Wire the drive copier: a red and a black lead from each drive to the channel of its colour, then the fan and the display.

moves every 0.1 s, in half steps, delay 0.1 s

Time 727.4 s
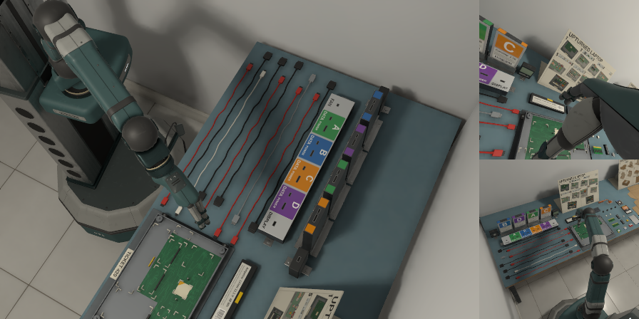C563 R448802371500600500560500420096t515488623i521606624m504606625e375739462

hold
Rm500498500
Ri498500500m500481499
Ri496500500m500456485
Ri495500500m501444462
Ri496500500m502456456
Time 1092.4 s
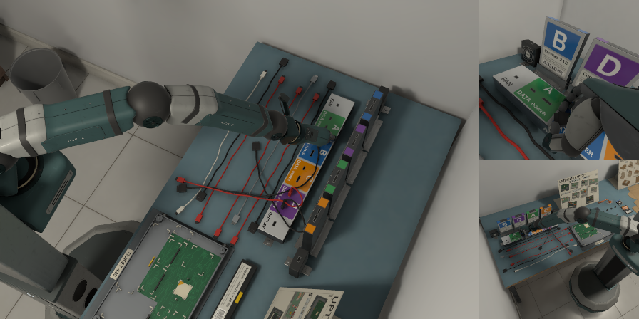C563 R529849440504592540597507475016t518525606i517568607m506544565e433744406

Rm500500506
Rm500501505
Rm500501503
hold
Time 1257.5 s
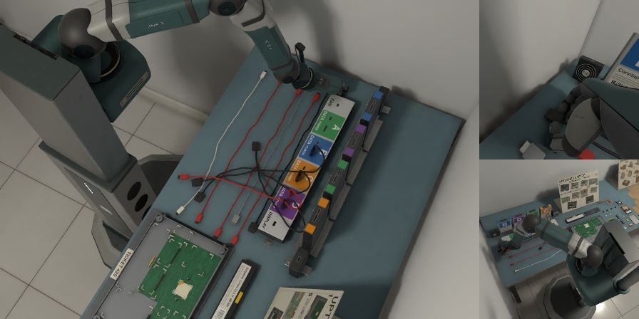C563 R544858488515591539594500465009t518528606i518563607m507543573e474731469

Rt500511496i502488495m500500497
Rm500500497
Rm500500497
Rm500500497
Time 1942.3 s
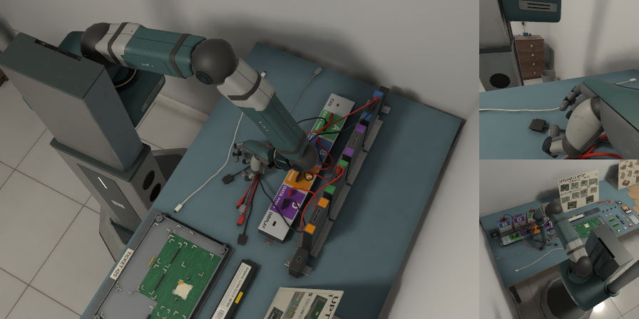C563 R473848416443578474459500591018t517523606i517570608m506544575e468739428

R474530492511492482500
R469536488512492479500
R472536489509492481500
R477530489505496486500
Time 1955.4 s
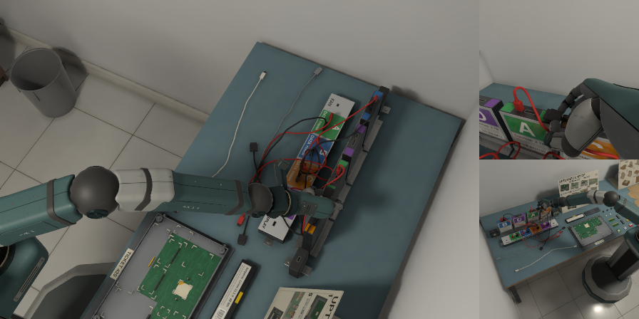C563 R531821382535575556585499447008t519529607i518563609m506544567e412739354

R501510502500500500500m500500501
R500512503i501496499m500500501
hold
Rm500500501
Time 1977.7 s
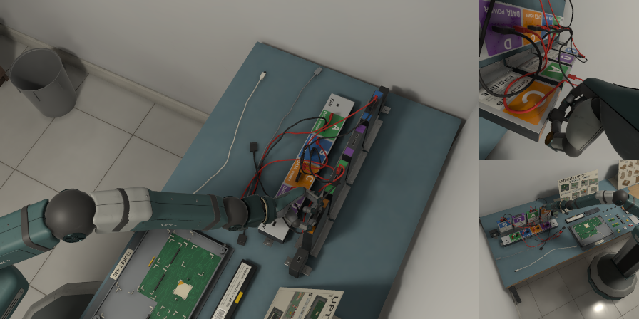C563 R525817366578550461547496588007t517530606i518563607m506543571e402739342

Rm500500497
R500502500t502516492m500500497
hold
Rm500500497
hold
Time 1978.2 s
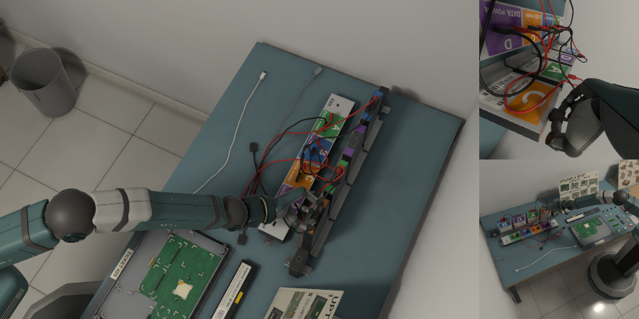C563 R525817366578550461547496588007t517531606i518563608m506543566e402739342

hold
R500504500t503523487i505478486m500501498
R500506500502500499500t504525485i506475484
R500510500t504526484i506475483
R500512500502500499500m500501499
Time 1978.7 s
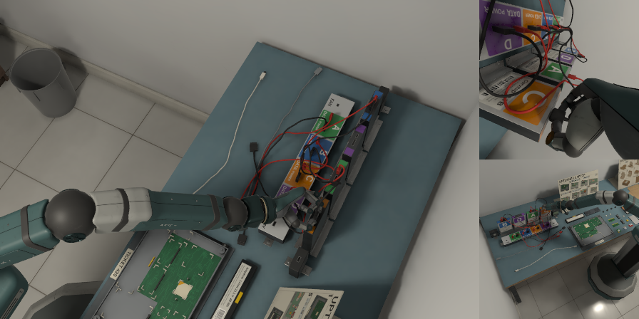C563 R525817365578549461547495588007t517531606i518563608m506544564e402740342

R498516501503502500500
R498518501503502500500i506475483
R498522501502500499500
R498524501502500499500
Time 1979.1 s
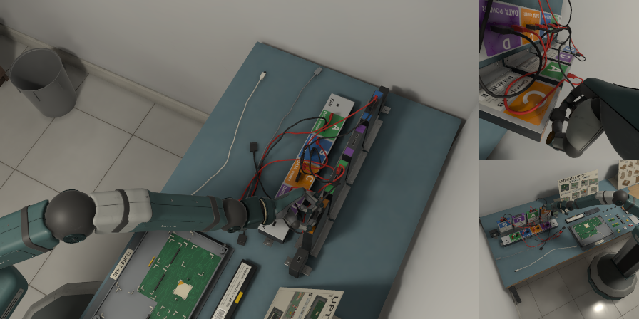C563 R525817365578549462547493588007t516532606i518563608m506545563e402740342

R498524501
R498524501
R498526501
hold
R498528501
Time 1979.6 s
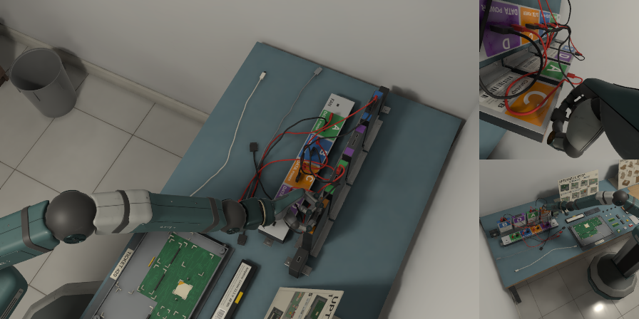C563 R525818365579549462548491587007t515532606i518563608m506545563e402740342

hold
hold
R500526503494498505500
R500524503490496507500
hold
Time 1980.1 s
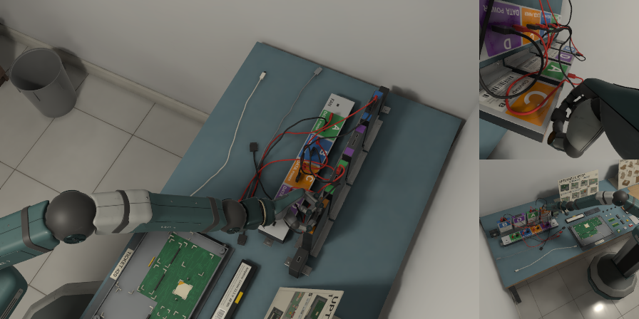C563 R525818365578549461547495588007t515532606i518563608m506545563e402740342

hold
hold
R498516501t505522488i505477486
R498512501t505520489i505479488
R500506500497498502500t504518490i504480489
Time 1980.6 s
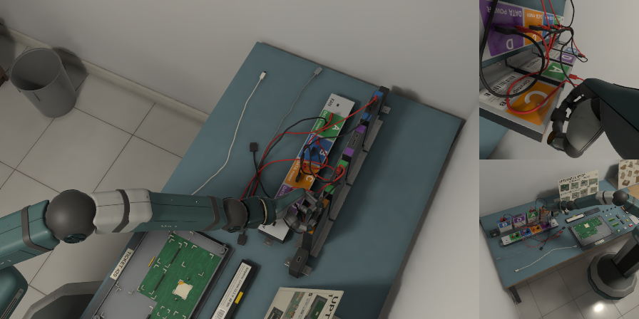C563 R525818365578549461547496588007t516532606i518563608m506545563e402740342

R500500500t504517491i504481490
R500498500i504482490
R500498500t502516492i503483491
R500496500498500501500
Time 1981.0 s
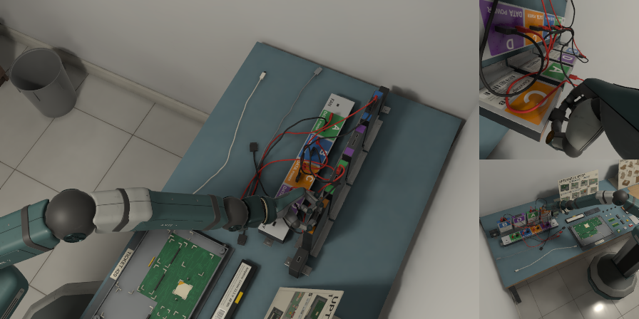C563 R525817365577550461546497589007t517531606i519563608m506545563e402739342

R500494500
Rt500515492
R491506502
hold
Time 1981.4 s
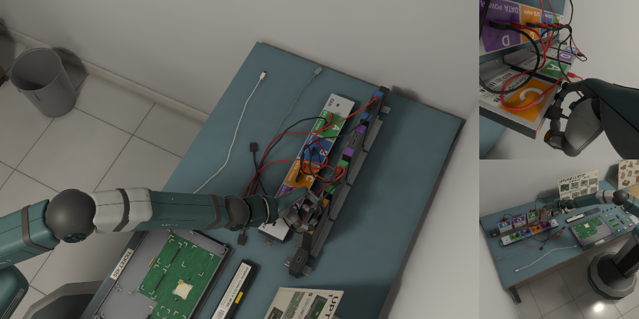C563 R526816365578549461547496588007t520531606i529562609m506545563e402739342

hold
R496502501498498501500t500508497i493487492
R498500501t500499500i500499500
R500498500498500501500t500497500i501502500
Rt500495501i504503500
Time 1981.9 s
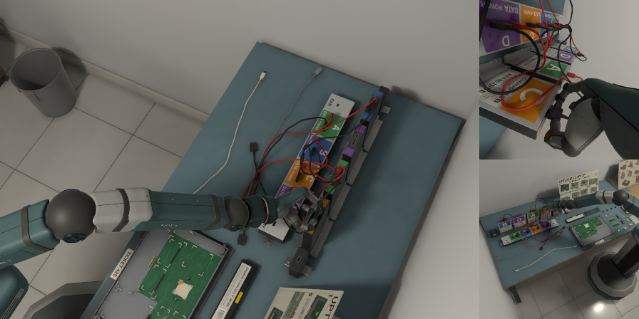C563 R526816365578549461547496588008t520531606i528563609m506545563e402739342

Rt499495500i502504500
Rt499497500m500500501
Rt499499499i494504499m500499505
Rt499500500i493502499m500499507
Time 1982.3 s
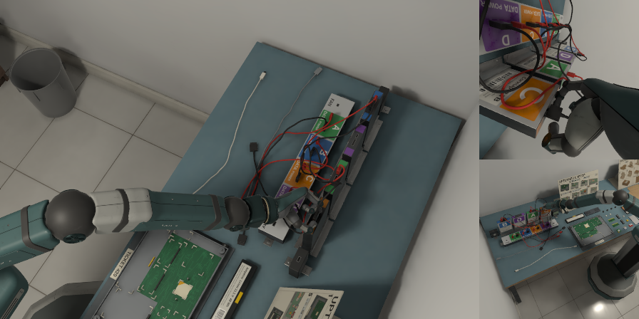C563 R526815365578549461547497588015t519526606i530567609m506545563e402739341

Rt499500500i491501499m500499507
Rt499500500i494499499m500500506
Rt499500500m500500507
Ri497499499m499500506
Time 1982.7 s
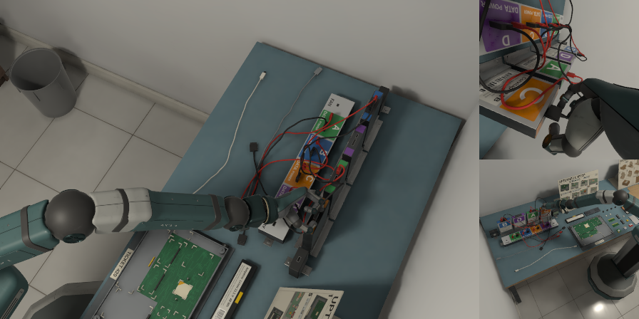C563 R526815365578549461547497588015t518526606i521569608m507544571e402739341

Rm499500506
Ri498500500
Rm500501503
Ri499500500
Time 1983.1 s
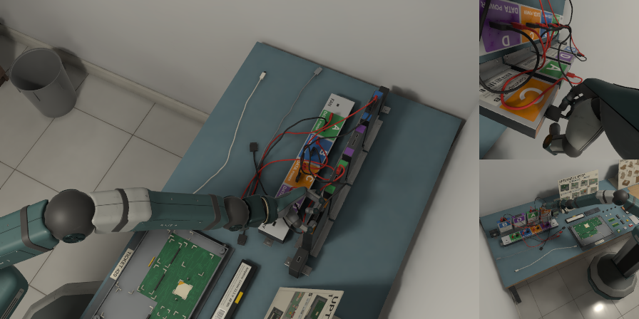C563 R526815365578549461547497588014t518526606i518568607m506543576e402739342

R498496501t499498500i499502500m500502502
R490484507500498500500m500502501
R480470513
R467456517500496500500m500500499
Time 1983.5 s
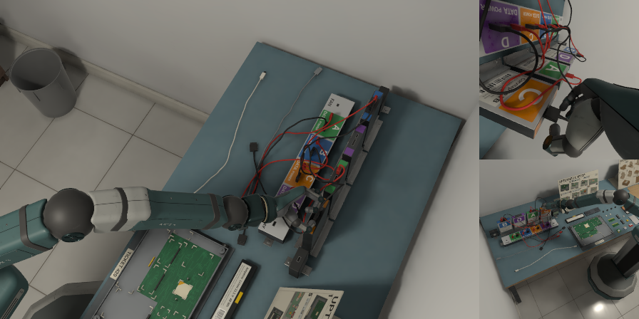C563 R525813366578549461546497589018t517524606i517570608m506544577e400735342

R459452525505498504500m500500498
R455464536514500509500m500499498
R458486544522504513500
R470512547527508517500
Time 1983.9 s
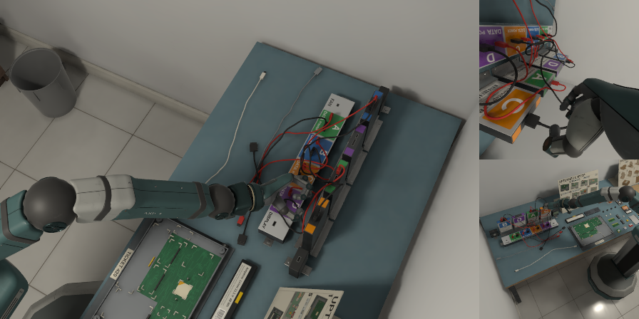C563 R516805373576555466545492589018t517524606i517570608m506544575e395725344

R479528545531510519500
R483536545531510519500
R483536545529510519500
R483536545529512519500
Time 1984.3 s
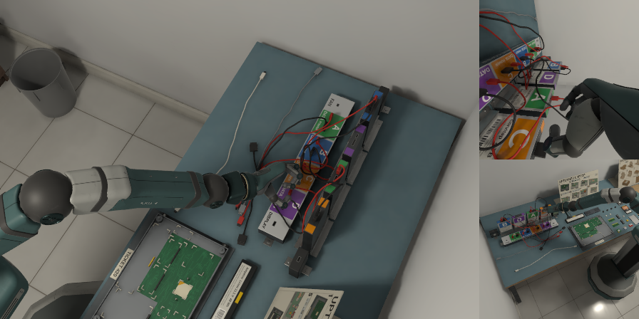C563 R511812382566571474554480582018t517524606i517570608m506544575e395727347

R483536545530512520500
R482536546528514521500
R481536544528514521500
R479536543527514520500
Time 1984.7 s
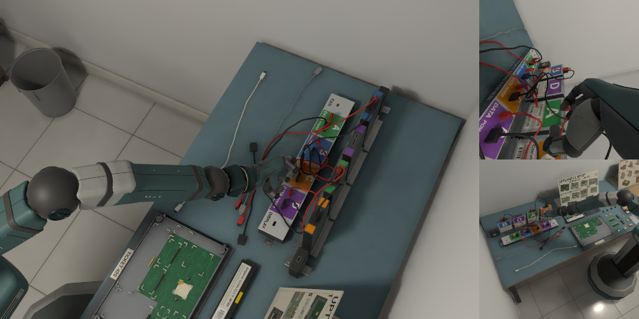C563 R507820392552584485565473571018t517524606i517570608m506544575e396732351

R481534544527514520500
R479534543525516521500
R479532543525516521500
R477532542525516521500
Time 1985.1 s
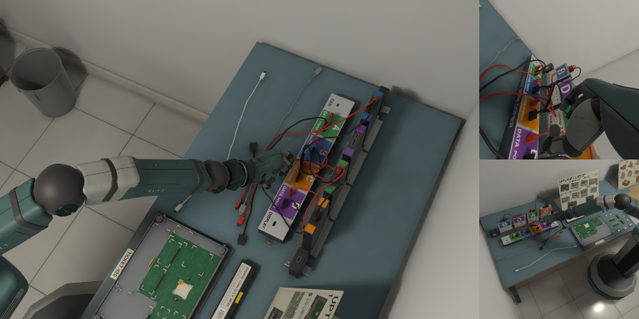C563 R502828401537593498576471557018t517524606i517570608m506544575e396736355

R477530542525518521500
R477532542525518521500
R478532541524518522500
R477530539523518521500
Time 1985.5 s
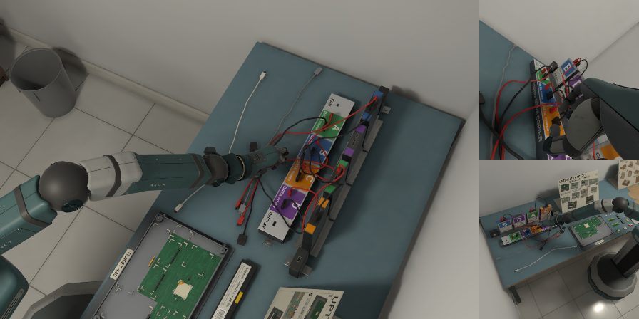C563 R496835411523597512587474541018t517524606i517570608m506544575e396741358

R476530538523520521500
R474530539523520521500
R476530538521520522500
R475530536521522522500
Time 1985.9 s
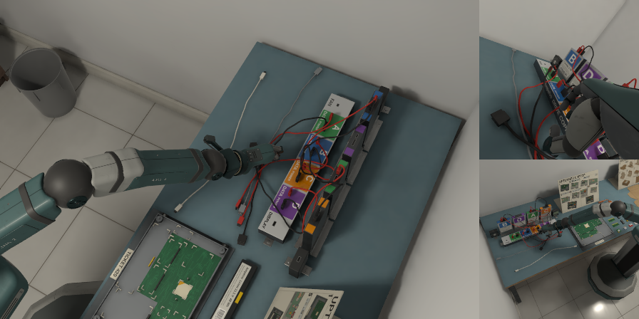C563 R491841420510596526596483524018t517524606i517570608m506544575e396746362

R475528536521522522500
R476528535519522523500
R479524528516518518500
R487514517510510510500
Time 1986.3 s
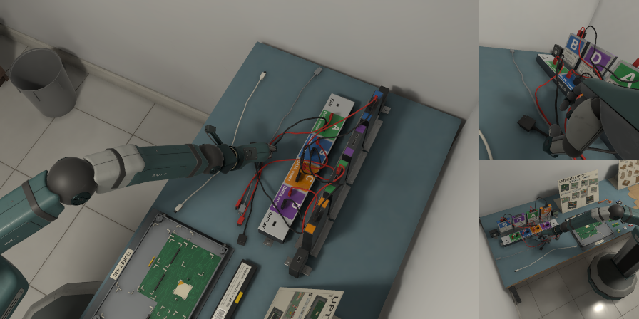C563 R485847427500592539600498507018t517524606i517570608m506544575e395750365

hold
R500498500500500500500
hold
R499508506502500499500
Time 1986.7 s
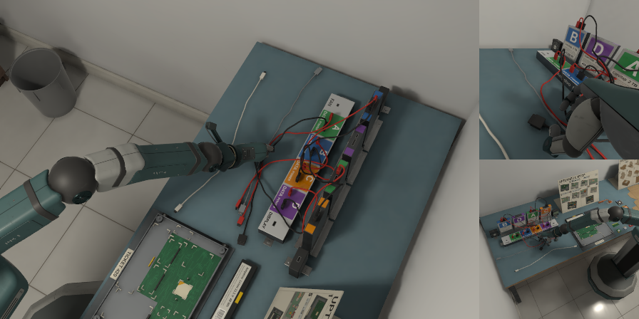C563 R484848429498591541600500504018t517524606i517570608m506544575e395751366

R498532521504502499500
R499550533506502501500
R500550530506502501500
R498534521
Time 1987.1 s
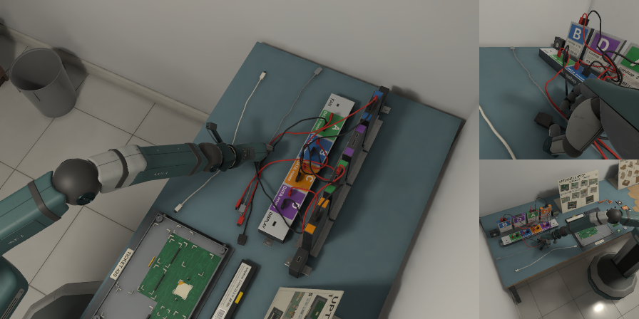C563 R484855434498590544600500503018t517524606i517570608m506544575e395761368

R498516511502500499500
R500504503
hold
Rt501505500i501495500
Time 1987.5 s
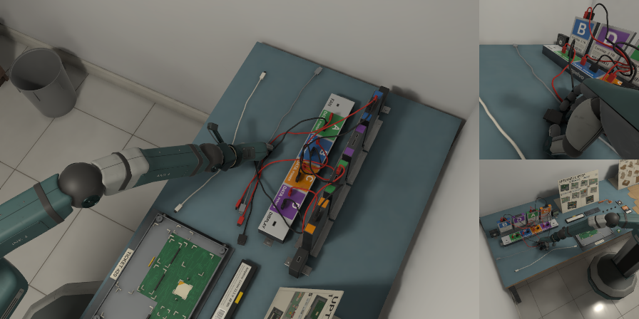C563 R484858436499589545600500503018t517524606i517570607m506544575e395763368

hold
hold
Ri500495500
hold
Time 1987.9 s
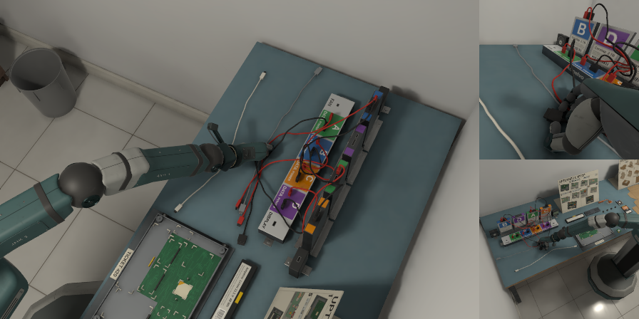C563 R484858436499589545600500503011t518529606i518566607m506543575e395763368

Ri500495500
Rt500499500i500499500
Rt500504499i501494498m500500498
Rt501510496i502490495m500500497
Rt501511496i502488495m500500497
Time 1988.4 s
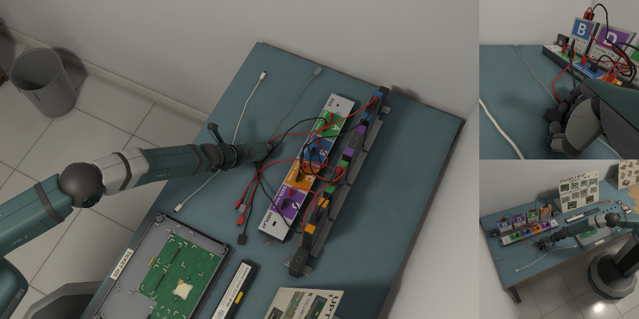C563 R484858436499589545600499503009t518529606i518563607m506543572e395763368

Rt501511496m500500497
Rm500500497
Rt501511495m500500497
Rt501511495i502488494m500500497
hold
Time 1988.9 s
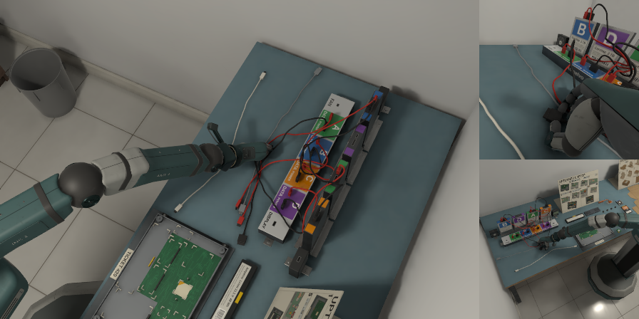C563 R484858436499589545600499503008t518530606i518563608m506543569e395763368

Rm500500497
hold
Rm500500497
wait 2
R500486500m500501498
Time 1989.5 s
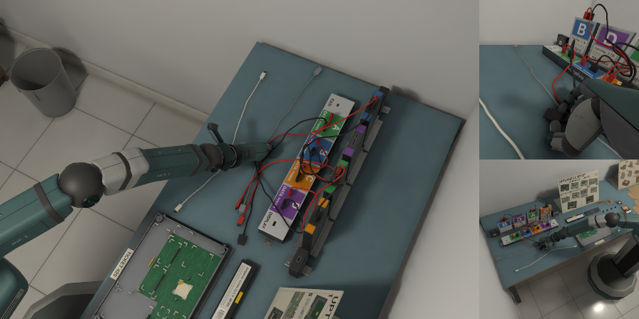C563 R484858436499589545600499503008t518530606i518563608m506544564e395763368

R499464498
R502438499
R500422497
R502406496
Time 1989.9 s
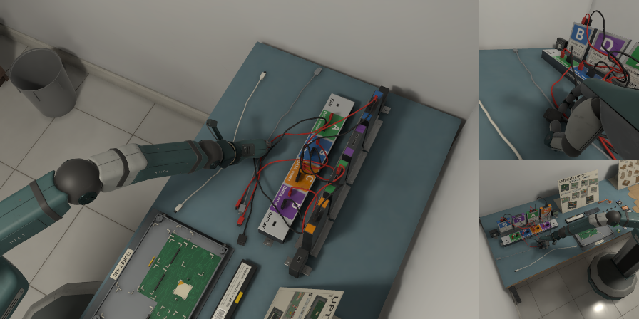C563 R484849435499589545600500503009t518530607i518563608m506544563e394753368

R506396491
R518398477500504500500
R533410461500508500500
R550426446501512502500
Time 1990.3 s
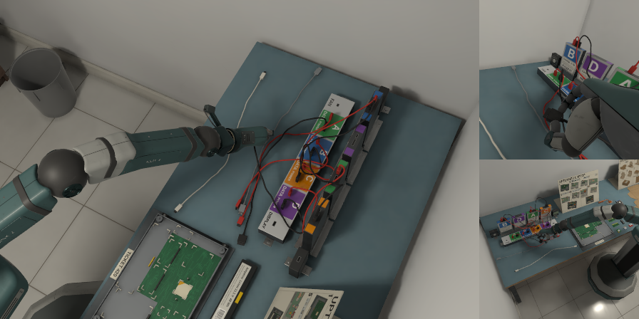C563 R487828432500589545600499501009t518530607i518563608m506544563e392739364

R561442435501514502500
R565454427500514500500
R565462420500514500500
R564468415500516500500
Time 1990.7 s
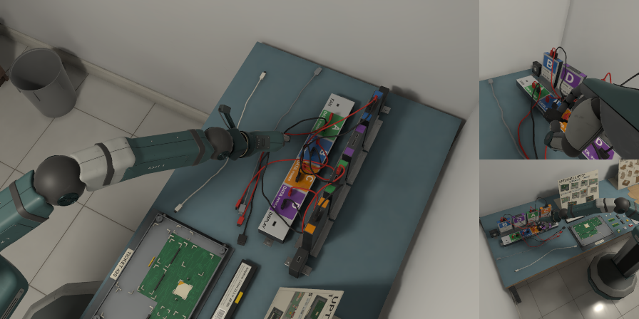C563 R500816418504589545600500491009t518530607i518563608m506544563e396737357

R562472412500516500500
R558474410502516499500
R555474407502516499500
R551476405500516500500
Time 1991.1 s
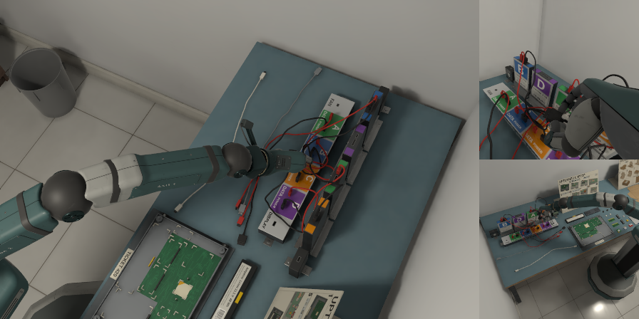C563 R513810399510589546598500479009t518530607i518563608m506544563e400739349

R549478402500516500500
R545484400500516500500
R544490398500516497500
R540502396500516497500
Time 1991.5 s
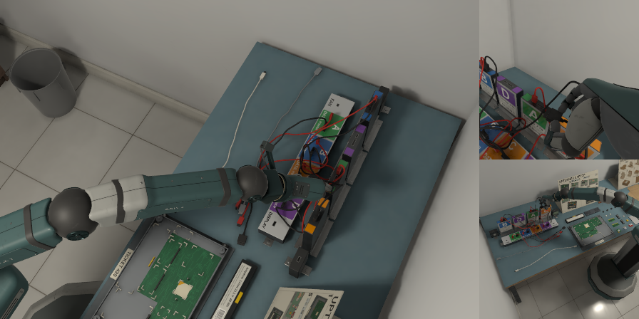C563 R523806379515588544595500468009t518530607i518563608m506544563e403743340

R533510403500514500500
R519508439500510500500
R507504475
hold
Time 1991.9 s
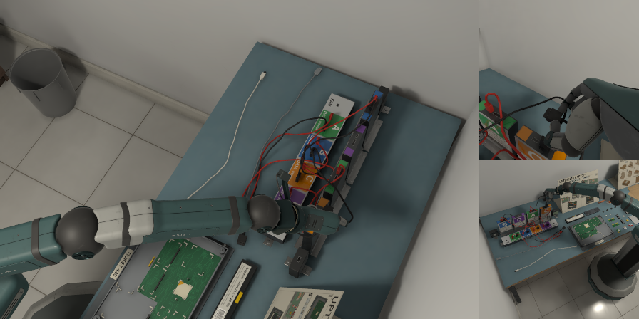C563 R529807363519588544592500460009t519530607i518563608m506544563e405747335

hold
hold
hold
R500500500
